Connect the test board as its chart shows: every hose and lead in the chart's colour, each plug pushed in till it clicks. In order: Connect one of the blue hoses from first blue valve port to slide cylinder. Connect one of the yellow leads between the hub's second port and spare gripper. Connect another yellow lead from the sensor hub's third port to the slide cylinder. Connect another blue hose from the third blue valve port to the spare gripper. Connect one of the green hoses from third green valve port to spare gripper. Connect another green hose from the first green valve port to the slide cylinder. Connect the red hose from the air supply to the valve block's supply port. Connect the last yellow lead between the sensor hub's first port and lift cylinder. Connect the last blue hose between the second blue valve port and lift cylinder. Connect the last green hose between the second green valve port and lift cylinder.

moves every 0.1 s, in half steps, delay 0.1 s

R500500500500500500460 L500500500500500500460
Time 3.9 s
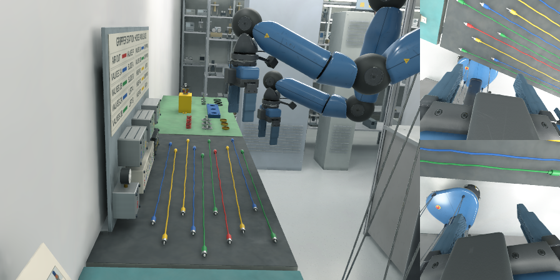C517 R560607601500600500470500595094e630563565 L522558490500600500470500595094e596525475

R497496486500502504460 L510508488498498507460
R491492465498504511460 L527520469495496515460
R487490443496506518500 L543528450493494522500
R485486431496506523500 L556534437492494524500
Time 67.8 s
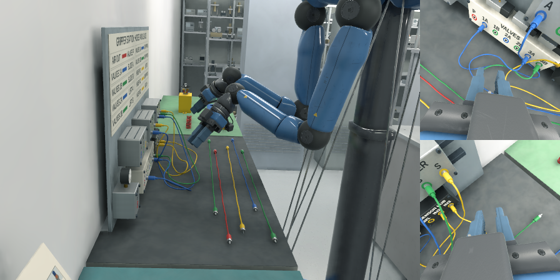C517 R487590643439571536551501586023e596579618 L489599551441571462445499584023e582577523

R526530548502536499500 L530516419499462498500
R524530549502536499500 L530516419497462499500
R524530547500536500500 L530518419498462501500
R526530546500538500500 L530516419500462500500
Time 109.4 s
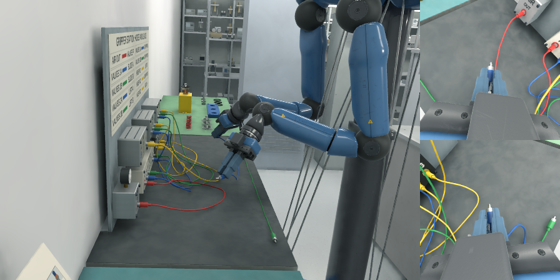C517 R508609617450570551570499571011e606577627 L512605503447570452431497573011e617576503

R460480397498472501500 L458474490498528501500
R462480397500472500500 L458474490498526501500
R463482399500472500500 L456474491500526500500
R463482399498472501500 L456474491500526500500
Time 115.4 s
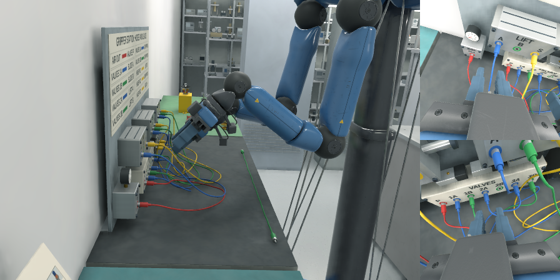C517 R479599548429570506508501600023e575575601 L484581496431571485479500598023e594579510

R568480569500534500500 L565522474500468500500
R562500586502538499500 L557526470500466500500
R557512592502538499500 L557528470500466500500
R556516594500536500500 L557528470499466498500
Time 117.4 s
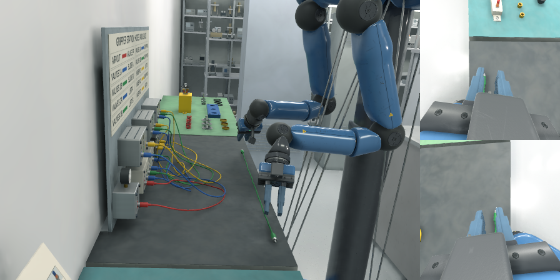C517 R540618639485571569598500521023e621573632 L547618466490571430401500514023e632571514

hold
R500500500
L498500501
R500504500 L498504501
R500524500 L498524501
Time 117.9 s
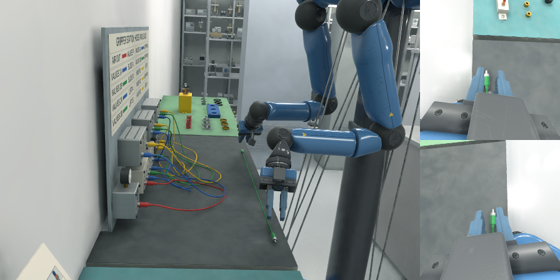C517 R541619639485571569598500520023e622573632 L548619466491571430401500513023e632571514

R499546503502500499500 L498546501
R499556503 L501558502
R498554501 L501554502
R499532498 L498532501
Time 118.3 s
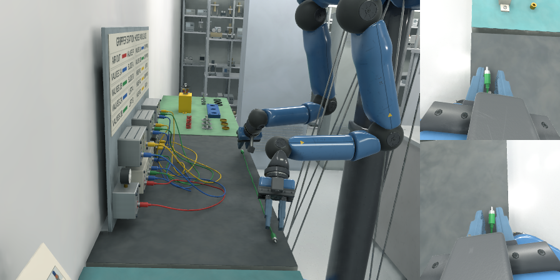C517 R540629640486570570598500520023e620573631 L547629466491571430401500513023e631572513

hold
R502502499498498501500 L500502500
hold
hold
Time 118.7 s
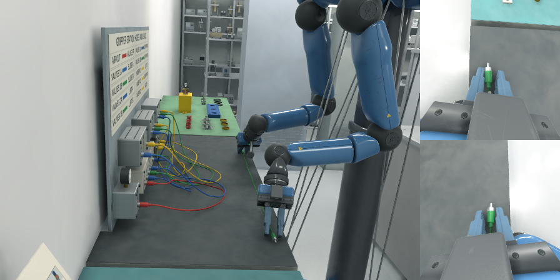C517 R540632640485570570598500521023e620573631 L547632466491571430401500513023e630572513

R500502500499500498477 L500502500500500500477
hold
hold
hold
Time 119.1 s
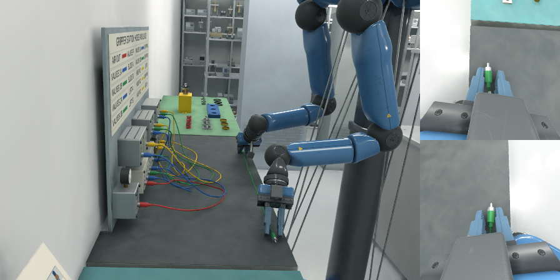C517 R540632640485570570598500521011e620573631 L547632466491571430401500513016e630572513

hold
R502502499500500500500
hold
hold
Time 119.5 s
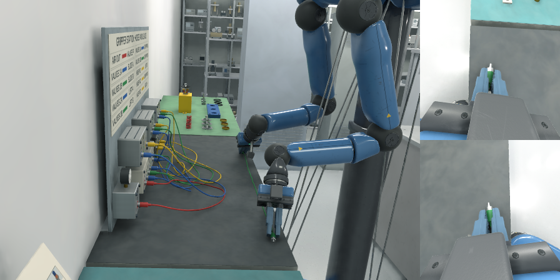C517 R540632640485570570598500521011e620573631 L547632466491571430401500513011e630572513

R502472493499496498500 L500472506502504499500
R498444482499490498500 L497444514502510499500
R479436461500480500500 L477434525500520500500
R461444442500472500500 L457440535498528501500
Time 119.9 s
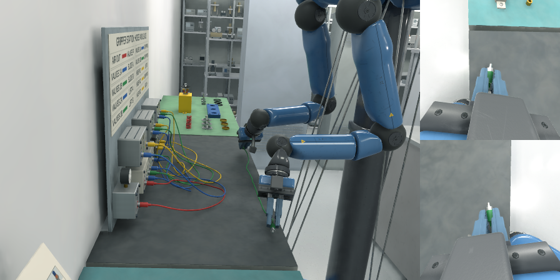C517 R539622635479570568596500529011e620573634 L545622469485571431402500522011e633571512

R446458428500468500500 L442452539500534500500
R437470421500466500500 L433464538500536500500
R436476419500464500500 L431468538500536500500
R439476420500464500500 L434470539500534500500
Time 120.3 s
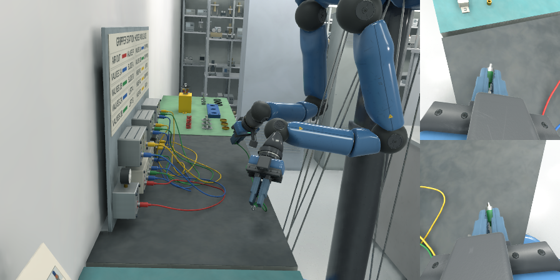C517 R526614618462570561585500553011e610576633 L531613478467571437412500547011e630572508

R440474420498464501500 L436468541500534500500
R440474420498464501500 L439468542500536500500
R440474420500464500500 L437468543501536502500
R440474420500464500500 L436468541501536502500
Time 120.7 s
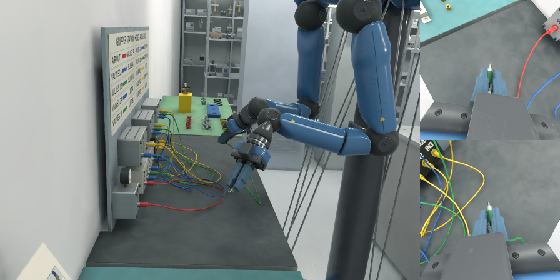C517 R514609602449570550570500572011e603578629 L519607486454571447425501566011e625574507

R440474418500464500500 L434468541500536500500
R440474418500464500500 L434468541500536500500
R442474417498464501500 L437468543502536499500
R442474417498464501500 L439468542502534499500
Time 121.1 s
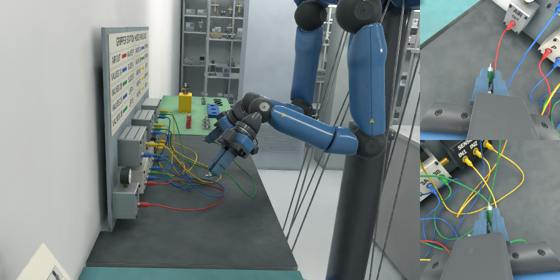C517 R501604584437570534547499588011e594579620 L504600495441571462446501584011e617576508

R442474419500464500500 L439468544500534500500
R442476419500464500500 L437468543500536500500
R437486423498466501500 L431470538501536502500
R428498433498466501500 L423476535501534502500
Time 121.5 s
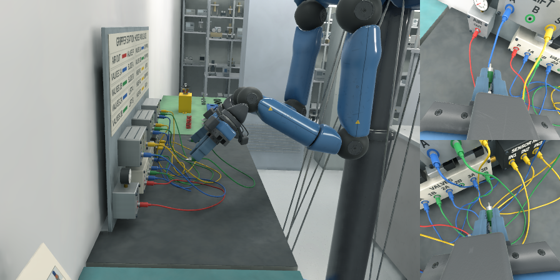C517 R488598565430570516522499598011e585578611 L490592505433571479470500596011e606578510

R421518454500468500500 L413484524500530500500
R421538476499474498500 L406492511500526500500
R433540491497482499500 L420496504500518500500
R452532496498488501500 L445498501500512500500
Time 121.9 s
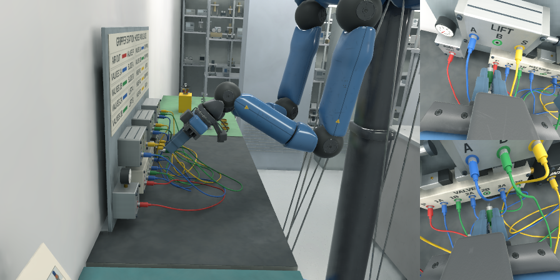C517 R471604556429571500500500600011e575576605 L470590509430571494492500600011e588578511

R478516499 L475498501
L496496500
hold
R503500503500500500500
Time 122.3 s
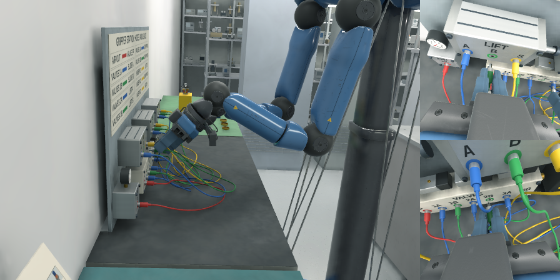C517 R466606556429570497496500600011e572575604 L465589509429571497496500600011e581577511

hold
hold
hold
L502500499
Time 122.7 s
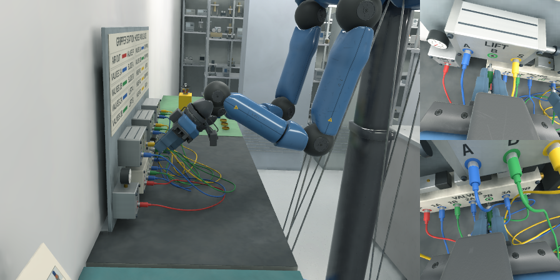C517 R466607556429570497496500600011e572575604 L465589509429571496495500600011e581577511

hold
L502500499
hold
hold
